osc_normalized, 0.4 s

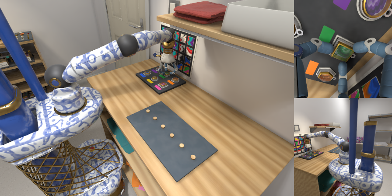R 675 -24 25, 1 0 -100, 100 -2 1, 40, tips 0 -27 132, 25 13 133, -25 14 132. Base. Camera 66 -732 556, 42 66 -63, 84 -55 -2

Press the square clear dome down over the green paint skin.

[0.000, -0.006, 0.037, 0.000, 0.000, 0.000, 0.44, 0.000, 0.000, 0.000, 0.000, 0.000, 0.000, 0.000, 0.000, 0.000, 0.000, 0.000, 0.000]
